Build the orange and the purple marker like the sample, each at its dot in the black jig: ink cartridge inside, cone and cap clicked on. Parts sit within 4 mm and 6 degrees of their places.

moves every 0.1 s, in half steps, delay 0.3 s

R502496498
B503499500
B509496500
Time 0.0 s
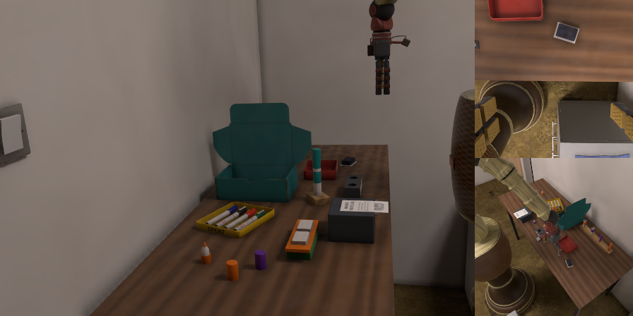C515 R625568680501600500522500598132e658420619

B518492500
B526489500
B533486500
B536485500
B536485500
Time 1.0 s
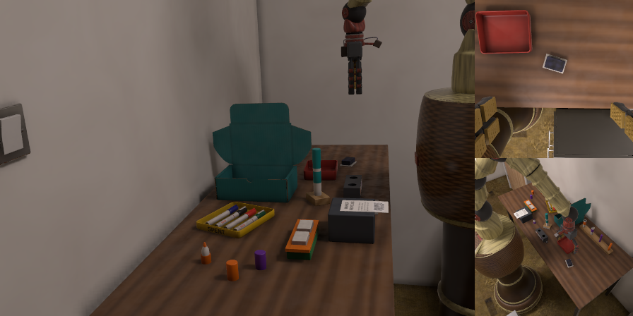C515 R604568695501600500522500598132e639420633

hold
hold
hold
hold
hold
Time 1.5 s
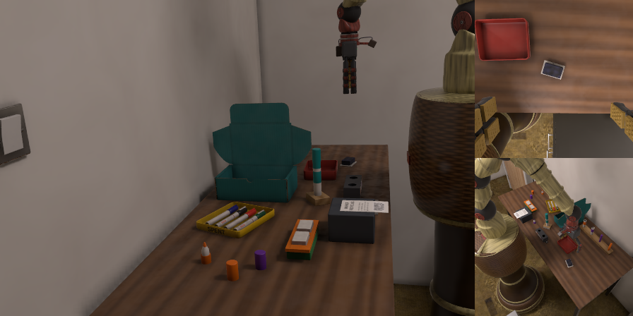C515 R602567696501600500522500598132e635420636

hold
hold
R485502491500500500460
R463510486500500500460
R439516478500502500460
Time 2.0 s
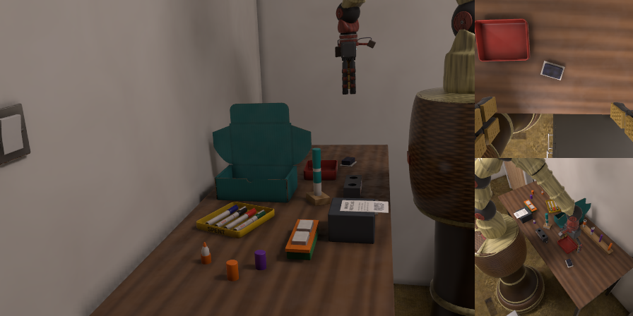C515 R601568697501600500522500598132e634420636

R424520473
R414524469500502502460
R408526468500502502460
R408528466500502502460
R406526466500502502460
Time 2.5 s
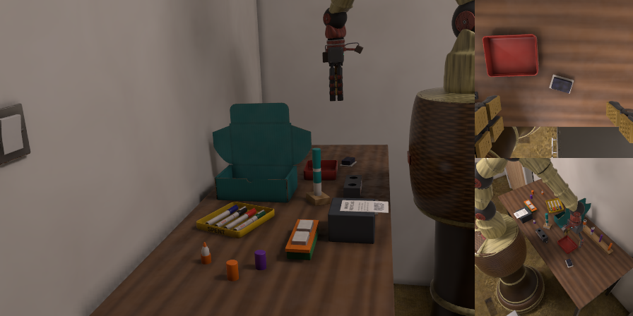C515 R587572693501600500523500597121e627424637

R406526466502502502460
R404526468502502502461
R404526466
R404526468500502504500
R406528468
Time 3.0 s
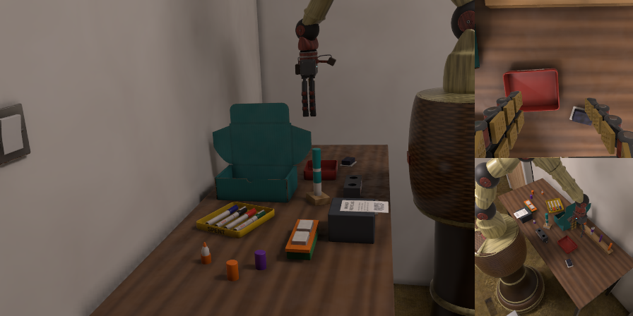C515 R561581685502600500525499597076e612431637

R406528468500502502500
R406528466500502502500
R406528466
R408530468500502504500
R412530470
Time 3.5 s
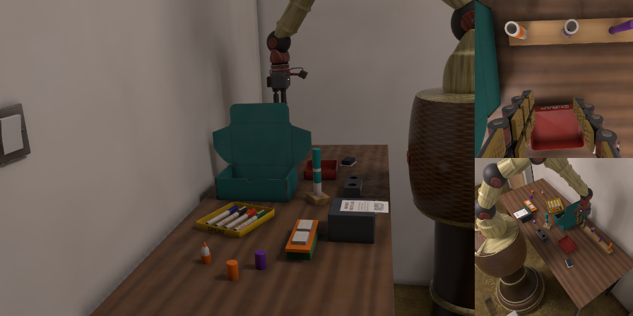C515 R533590676501600500527500596050e592445634

R426530473500502502500
R441530478
R465526486
R482518493
R496508498
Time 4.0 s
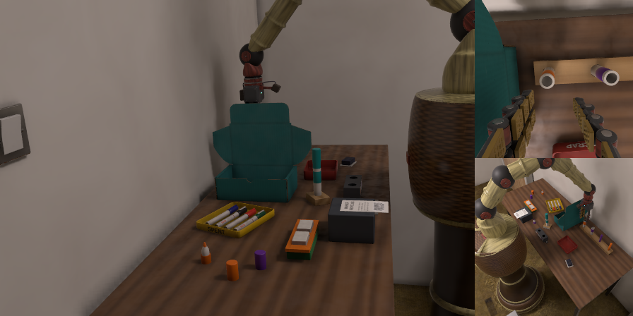C515 R512598669501600500529500596050e581456632

hold
hold
hold
hold
hold
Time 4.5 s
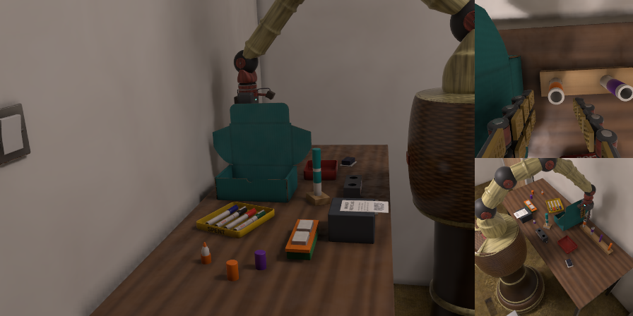C515 R508602668500600500529500596050e577461632

R502494498
hold
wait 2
R500508502500500500485
R498522506
R498536506
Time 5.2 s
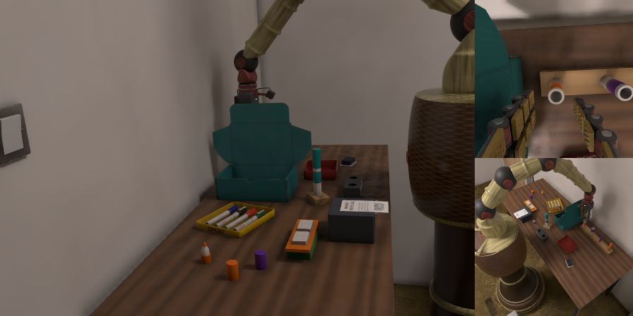C515 R508602668500600500529500596050e577461632

R500542502
R502536500
R502524498502500502479
R502510498
R504504496
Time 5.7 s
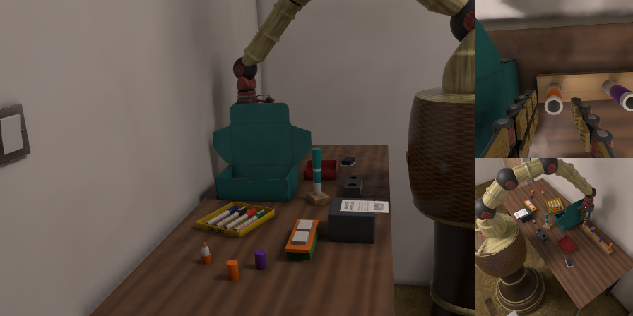C515 R508611669501600500529500596036e574469634

hold
hold
hold
R502478498500500500496
R504456498
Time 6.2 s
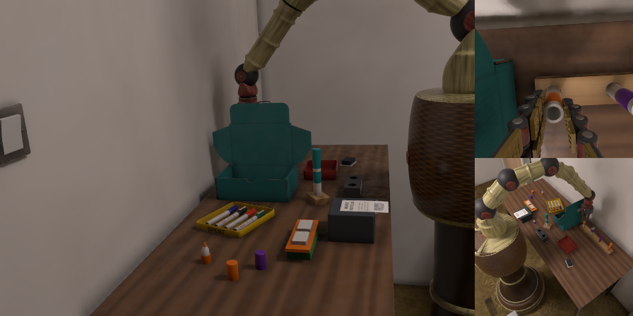C515 R508613670500600500529500596022e574470634

R516438497
R536436494
R567446492
R589458490
R603472488
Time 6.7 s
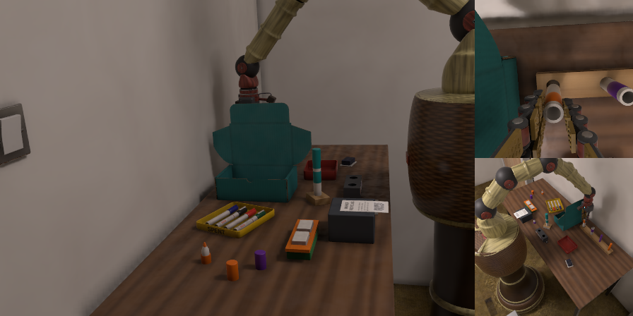C515 R511603669499600501529500596022e578460632

R605480490
R607486489
R605486485
R606488475
R602486464
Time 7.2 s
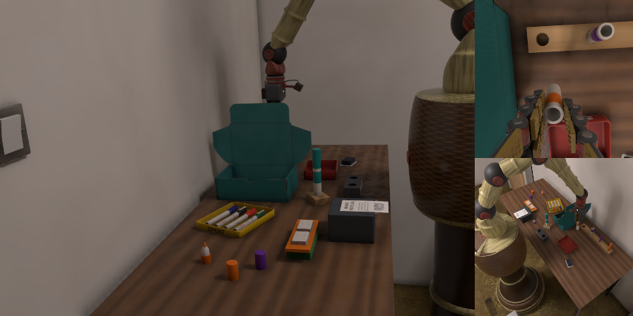C515 R537596667499600500529500596022e593444631

R595486450
R586486437
R575486423
R562486412
R546488401
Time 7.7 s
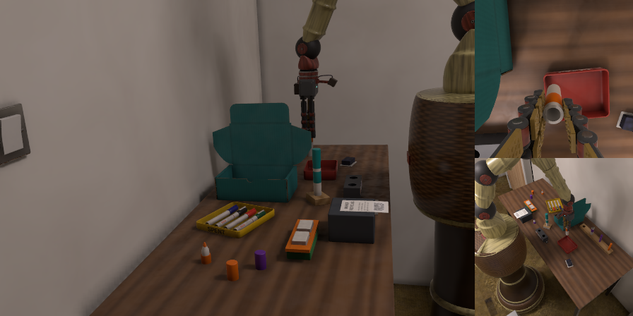C515 R561593658499600500529500596022e604435628

R534488398
R527488395
R521488393
R519492393
R518496397
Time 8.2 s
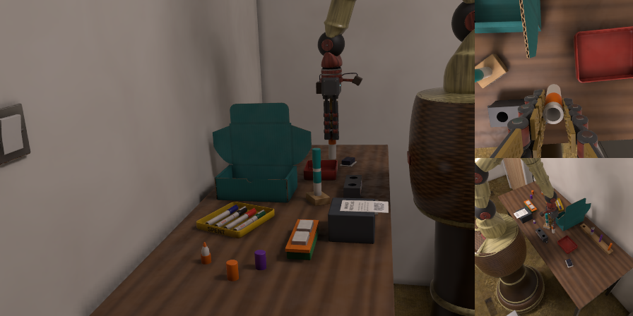C515 R574590630500600501529499596022e611425611

R516500409
R513506427
R509512452
R503514476
R502508492
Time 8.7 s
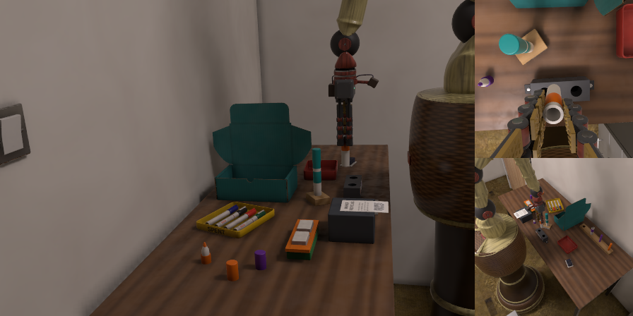C515 R579590605500600501529499596022e612423597

hold
hold
hold
hold
R500498502
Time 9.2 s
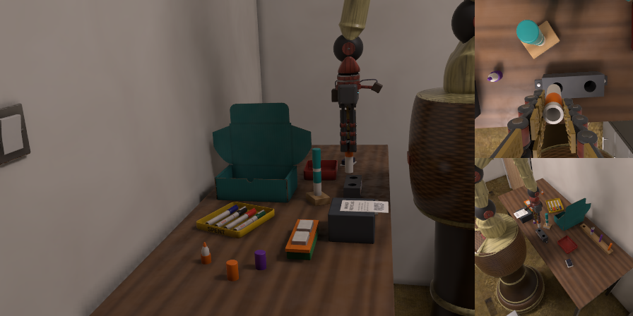C515 R579593602500600500529500596022e611424596

hold
hold
hold
hold
R512516505e475514508
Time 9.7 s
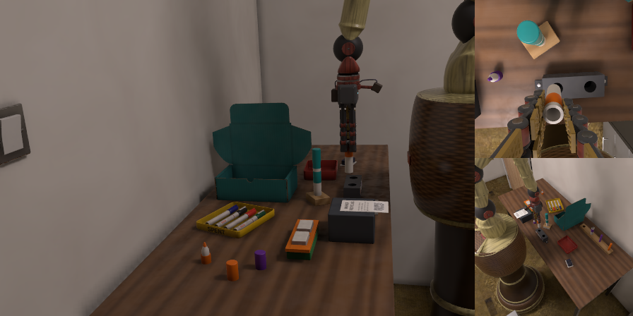C515 R579593602500600500529500596022e610424596

R518534507e463526514
R516542507e461534514
R510538503e463534510
R508530500
R504526500
R504532502
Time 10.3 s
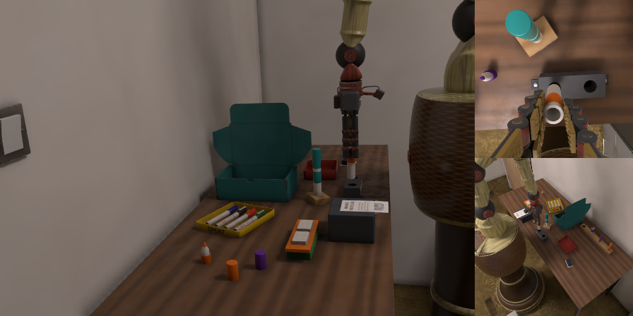C515 R581599603500600500529500596022e605428598

R504540502
R502540502
R502532502
R502516502
R504502500
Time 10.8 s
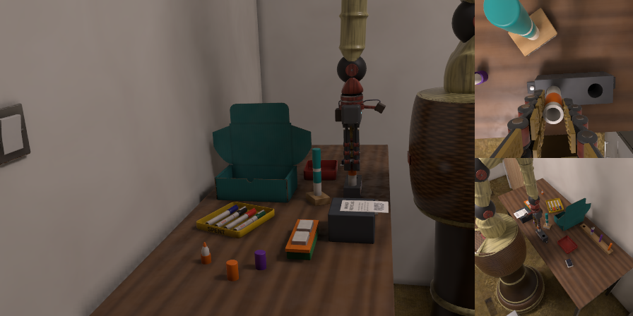C515 R582609603500600500529500596022e597436600

hold
hold
R502498502500500500511
hold
hold
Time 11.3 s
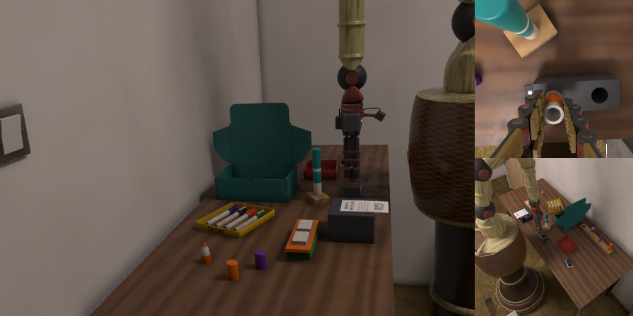C515 R581613603500600500529500596022e593440601

hold
hold
hold
hold
hold
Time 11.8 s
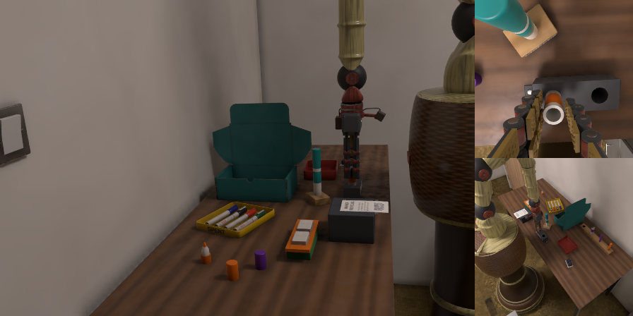C515 R581613603500600500529500596033e593440601

R502476500500500500517
R502454502
R499444510
R499448522
R489458549
R481472577
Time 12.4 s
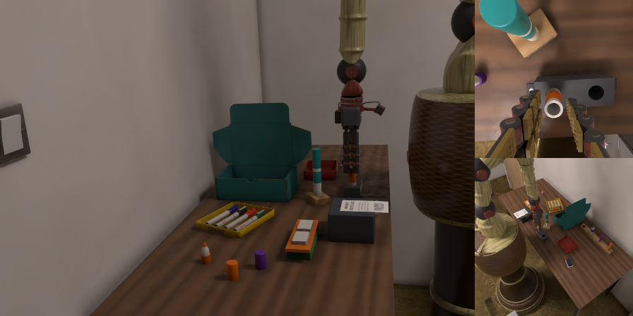C515 R581607603500600500529500596034e597436600

R474482599
R473488609
R473492611
R473496609
R467496608
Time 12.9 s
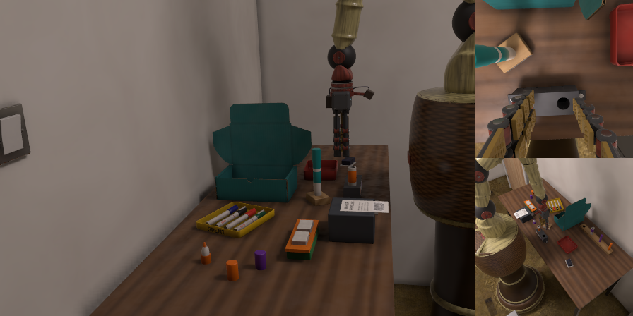C515 R577599621500600500529501596050e604430608

R459494606
R450494601
R442496595
R434496588
R429494582
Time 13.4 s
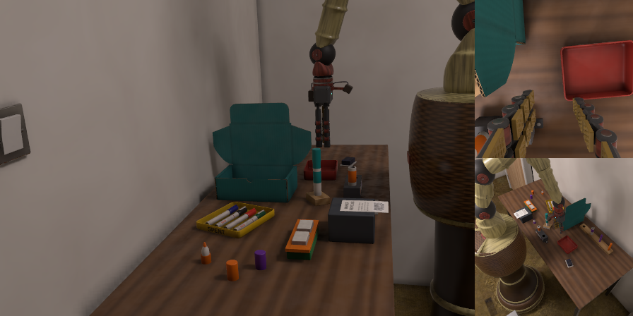C515 R567598649500600499529501596050e604434624

R421494575
R416494569
R412494563
R408494558
R406496554502498502500
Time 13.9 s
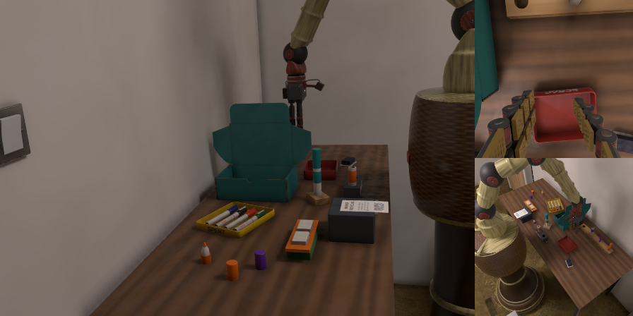C515 R545598674501600499529500596050e596445636

R409500552
R421506545
R436510536
R458512523
R477512513
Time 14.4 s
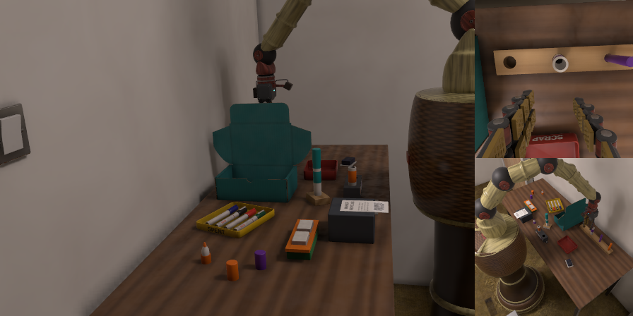C515 R521599690501600500528500596050e585460643

R494508502
hold
hold
hold
hold
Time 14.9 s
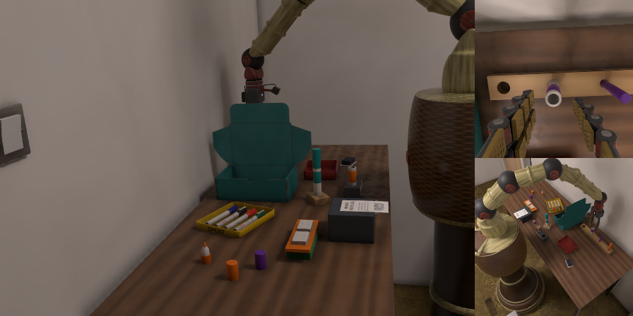C515 R515602693500600500528500596050e582467645

hold
hold
R502496496
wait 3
R500518498500500500485
R498542498
R500552498
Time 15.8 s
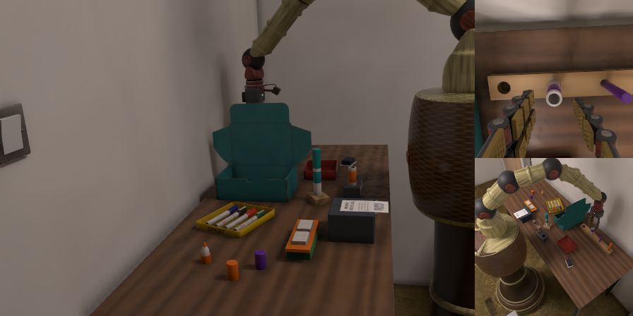C515 R515602693500600500528500596050e582466645

R500542500
R502524498
R504508496500500500473
hold
hold
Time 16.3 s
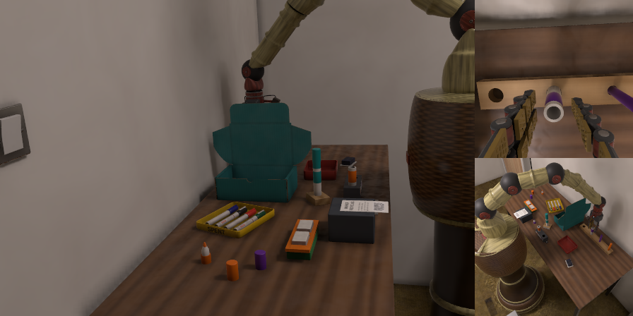C515 R514613693500600500528500596039e579475646

hold
hold
R502476498500500500496
R504454496
R513438489
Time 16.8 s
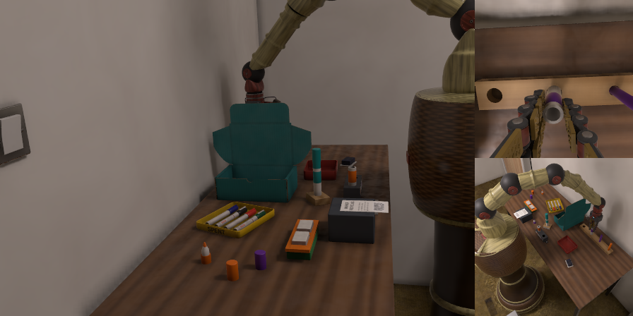C515 R514613693500600500528500596022e579475647

R530438476
R553446459
R572458444500500500500
R582472437
R584480435
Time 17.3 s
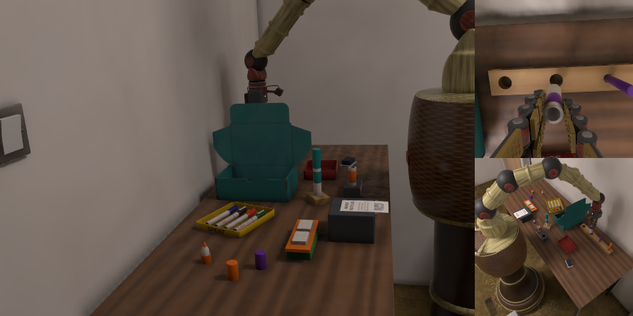C515 R520600689500600500528500596022e585461642

R584488433
R584492431
R583492429
R581490427
R579488425
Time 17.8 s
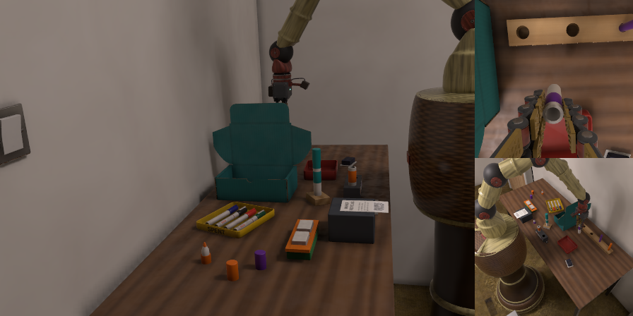C515 R540596673499600500528500596022e593446636

R577490421
R573490418
R569490416
R567490416
R565492414
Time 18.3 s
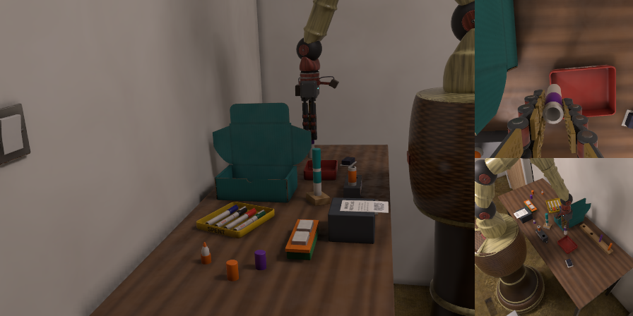C515 R563594651499600500528500596022e605433624

R563494414
R563498416
R555502427
R546508443
R528512464
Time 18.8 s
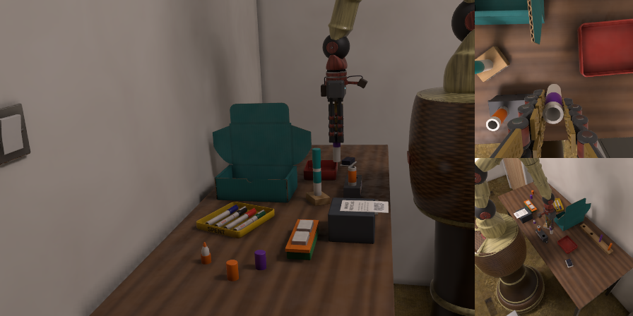C515 R580593629499600501528499596022e612426612

R515514481
R506508492
R504502498
hold
hold
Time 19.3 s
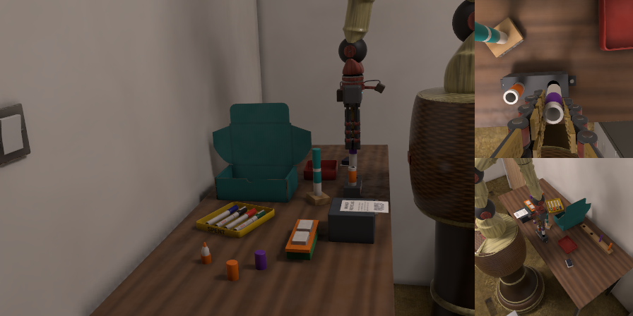C515 R586596619500600500528500596022e612426608

hold
hold
R502498502
hold
R502498502
hold
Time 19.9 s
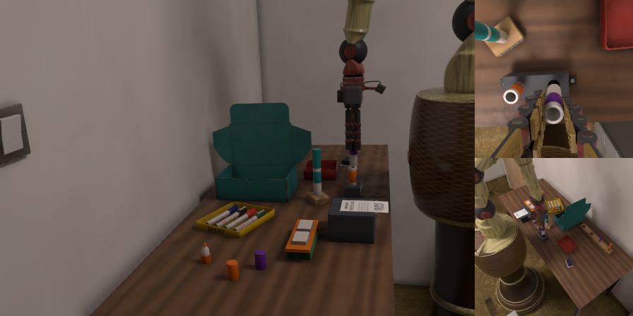C515 R586596619500600500528500596022e612426608

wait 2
R502516498
R502532498
R502536498
R500528500
R504534500
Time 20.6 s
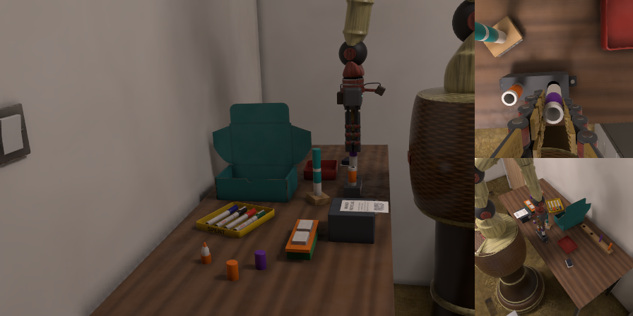C515 R587600619500600500528500596022e609430610

R504540500
R502540500
R502534500
R502518500e490522503
Re498510500
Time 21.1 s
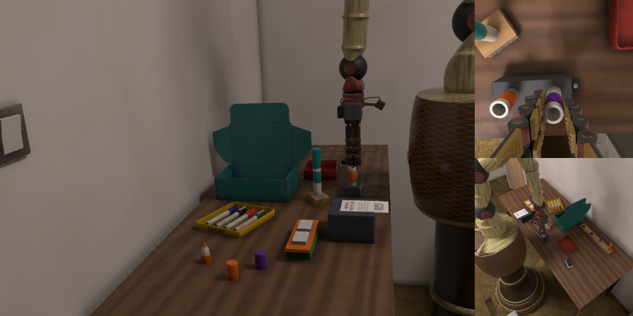C515 R586611619500600500528500596022e601438613

Re498504500
R502498500e494504502
Re494504502
Re496504500
R502498500500500500511
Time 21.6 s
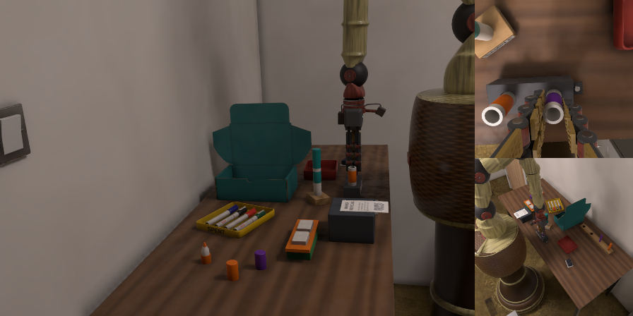C515 R586613619500600500528500596022e601441613

hold
hold
hold
hold
hold
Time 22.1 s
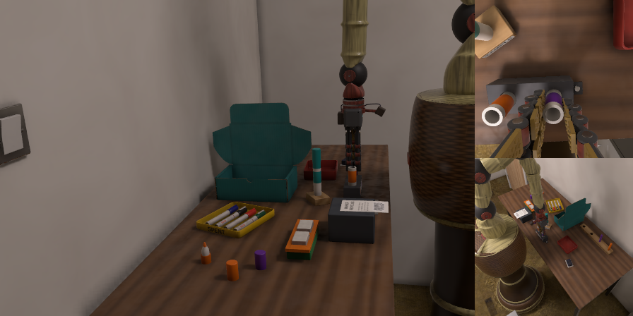C515 R586613619500600500528500596022e601441614

hold
hold
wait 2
R502476500500500500517
R502454502
R497442510e539458486
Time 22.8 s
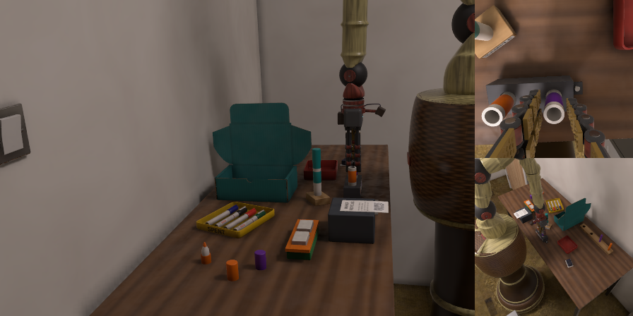C515 R586613619500600500528500596033e601441614

R493446522
R479458549
R463470576
R456482593
R451488603
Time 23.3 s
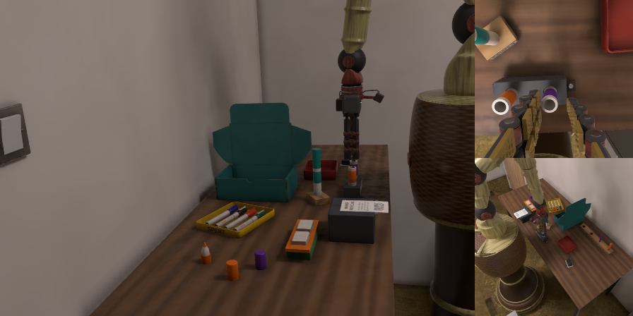C515 R584601624499600500528500596040e609431612

R453492605
R453492603
R454490601
R454492601
R452492601
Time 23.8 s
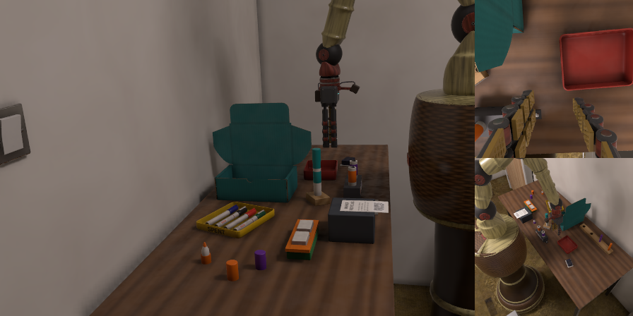C515 R573599648500600499528501596050e609434623

R452492601
R452492601
R452492601
R452492601
R454492601
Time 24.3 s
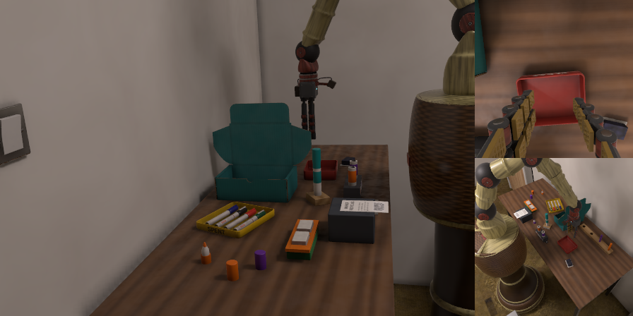C515 R558597679501600499528501596050e604443638

R454492599
R452492599
R452490599
R452492599
R452494599
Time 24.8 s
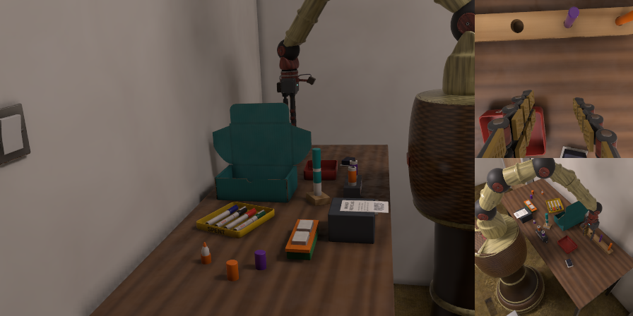C515 R546596704501600499528501596050e600453649

R454498597
R459502586
R468508570
R479512545
R489514521
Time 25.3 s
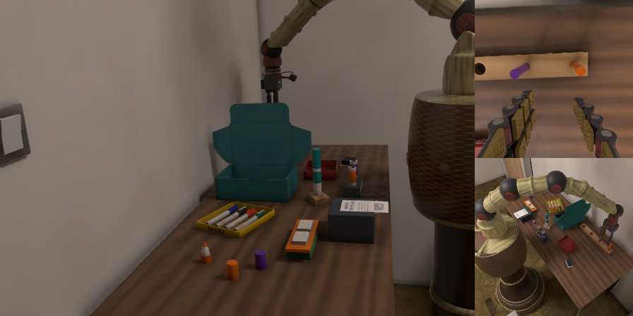C515 R532596733501600499528501596050e593477664

R496506506
hold
R502496496502500502500
hold
hold
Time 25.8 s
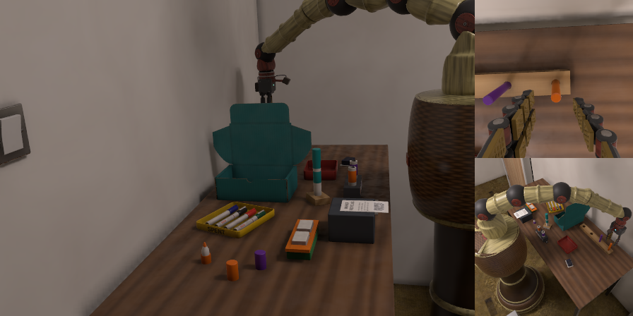C515 R529599740501600500528500596050e592486668

hold
hold
R502494496
R502492494
hold
hold
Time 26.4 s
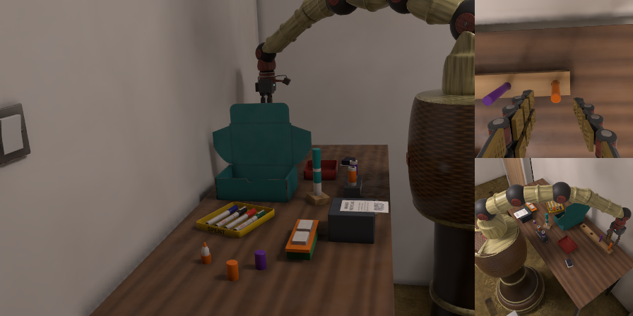C515 R529600740500600500528500596050e592486667

hold
R502510502500500500476
R502524506
R502530502
R502524500
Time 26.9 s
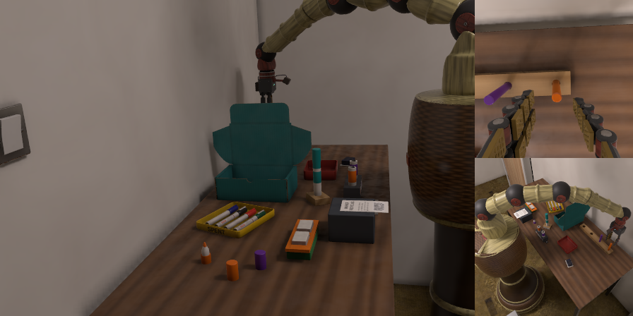C515 R529600740500600500528500596050e592487668

R502512496502500500467
R504502496
R502496496
hold
R502498496500500500495
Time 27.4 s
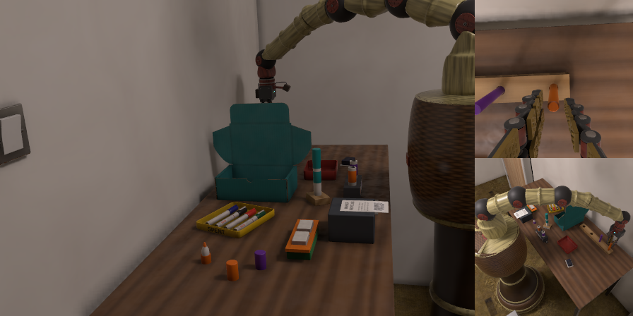C515 R529606741500600500528500596018e591491668

hold
hold
R502476496
R504452492
R511432479
R523432457
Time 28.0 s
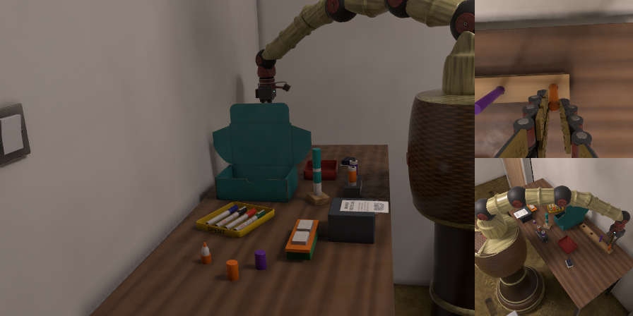C515 R529606741500600500528499596013e591492669

R534440432
R546452411
R550466401
R552474399
R553480397
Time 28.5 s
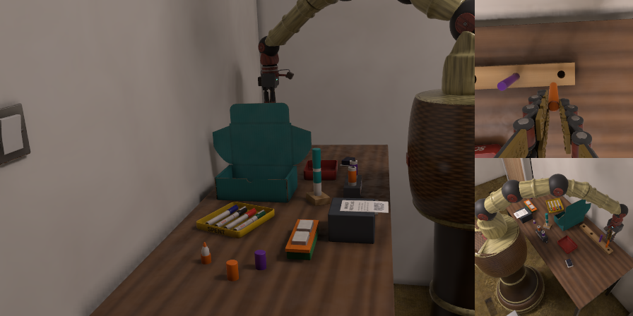C515 R533592733500600501528499596013e595472663

R553482397
R551482397
R551482397
R549482395
R547482395
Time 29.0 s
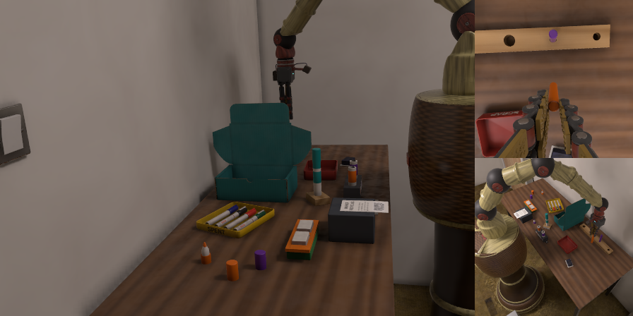C515 R547586704500600501528499596013e604445645

R545482393
R543480392
R541480392
R539482392
R537482392
